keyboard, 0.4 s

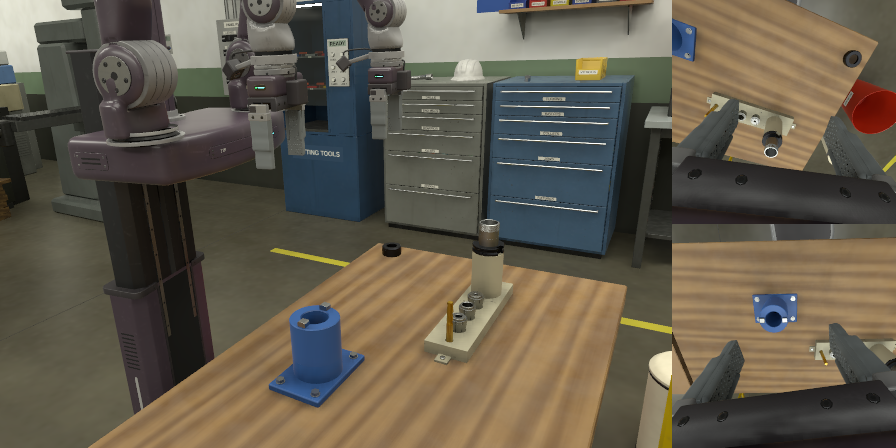R -95 165 836, 0 100 0, 39 0 92, 94. L 97 173 1090, 0 100 0, 39 0 92, 94. Base. Camera 538, -2 32 95, 100 5 0

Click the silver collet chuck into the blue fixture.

B 30 -19 0.0
